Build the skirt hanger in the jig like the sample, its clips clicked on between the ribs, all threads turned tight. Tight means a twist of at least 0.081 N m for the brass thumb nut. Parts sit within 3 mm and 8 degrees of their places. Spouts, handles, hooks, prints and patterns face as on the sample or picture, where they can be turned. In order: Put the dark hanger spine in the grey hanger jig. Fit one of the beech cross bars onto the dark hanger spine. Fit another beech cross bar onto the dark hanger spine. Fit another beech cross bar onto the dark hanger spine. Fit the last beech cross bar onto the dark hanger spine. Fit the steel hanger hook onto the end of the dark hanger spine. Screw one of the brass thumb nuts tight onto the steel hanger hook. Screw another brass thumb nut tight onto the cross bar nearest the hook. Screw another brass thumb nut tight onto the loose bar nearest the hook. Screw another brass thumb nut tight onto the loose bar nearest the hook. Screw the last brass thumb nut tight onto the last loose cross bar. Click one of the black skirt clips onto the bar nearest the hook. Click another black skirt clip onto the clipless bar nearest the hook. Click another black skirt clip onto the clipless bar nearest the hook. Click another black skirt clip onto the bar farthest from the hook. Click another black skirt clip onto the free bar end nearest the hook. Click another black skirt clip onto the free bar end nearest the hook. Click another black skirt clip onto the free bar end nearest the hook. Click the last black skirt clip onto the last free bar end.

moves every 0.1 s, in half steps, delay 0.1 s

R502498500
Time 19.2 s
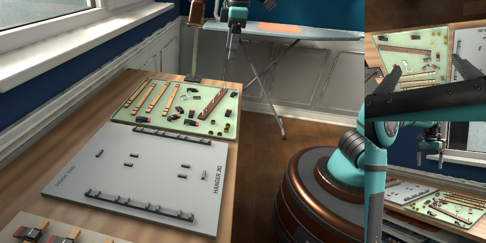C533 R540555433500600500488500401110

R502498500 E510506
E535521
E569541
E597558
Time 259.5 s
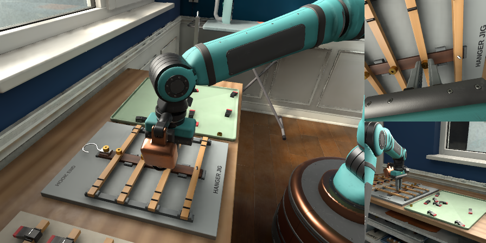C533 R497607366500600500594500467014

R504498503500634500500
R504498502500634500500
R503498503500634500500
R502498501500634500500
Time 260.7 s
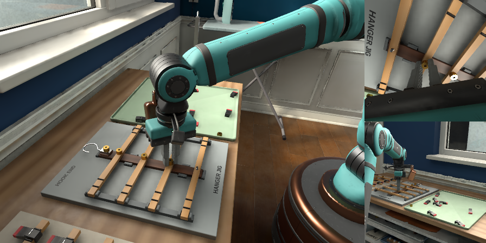C533 R497607366500600500406500467014

hold
hold
hold
R501496501499544501500
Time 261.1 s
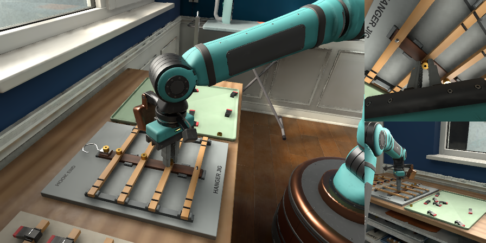C533 R497607366500600500426500433013

R501496501499586501500
R502496501500602500500
R502496501500584500510
R502496501500552500500
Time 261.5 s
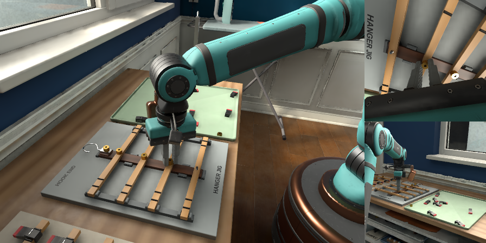C533 R497607366500600500404500472014

hold
hold
hold
R502498502
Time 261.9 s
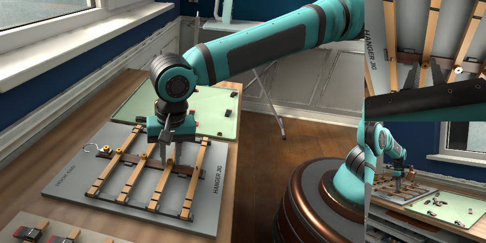C533 R497607366500600500401500488024

R502498502500494500500
R502498502500454500500
R502496502500418500500
R502496502500426500500
R502496501500460500500
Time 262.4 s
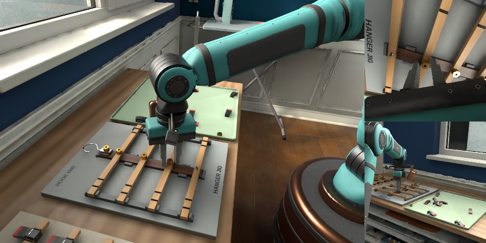C533 R497607366500600500406500465024

hold
hold
hold
R503486502
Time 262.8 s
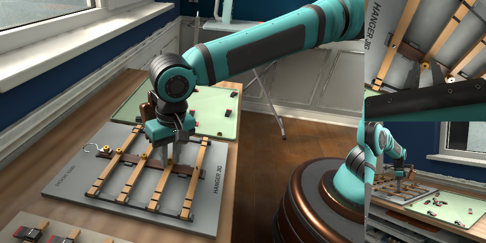C533 R497607366500600500414500449024

R506474506499498502500
R520458521499490502500
R539454540500480500500
R557462559500472500500
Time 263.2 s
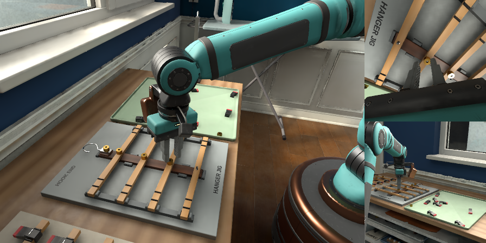C533 R499603368499600500416500446024

R569478570500466500500
R571490572500462500500
R568496572500460500500
R564498569500460500500
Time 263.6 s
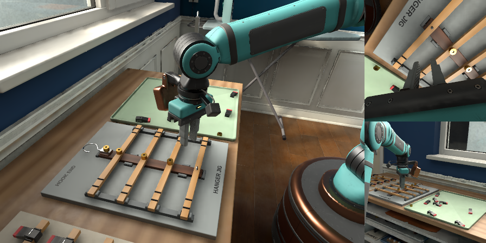C533 R510599380499600500429500429024

R564498569500460500500
R566498567500460500500
R568498570500460500500
R568500571500462500500
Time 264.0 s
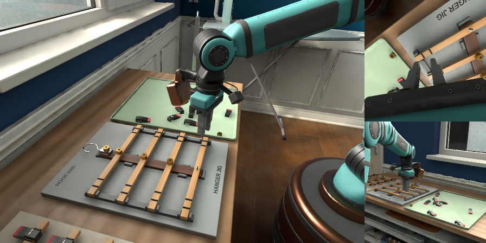C533 R522600392499600499449499414024

R569504572502464499500
R561510564502468499500
R551518553502474499500
R533522535500484500500
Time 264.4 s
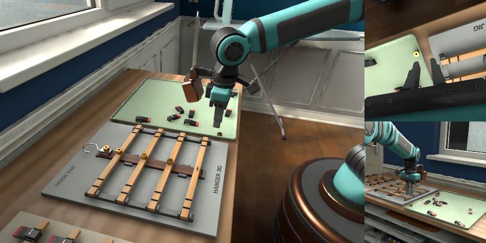C533 R533601404500600500469500405024

R520520519500490500500
R508512508
hold
hold
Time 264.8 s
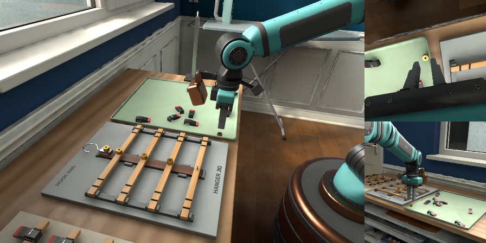C533 R536605408500600500475500403024

hold
R500510500
R500522500
R500534500
R502536500
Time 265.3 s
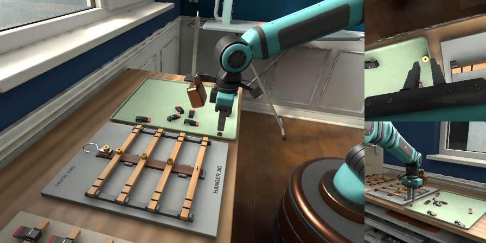C533 R536607408500600500475500403024

R502530501
R502520501
hold
R502502500
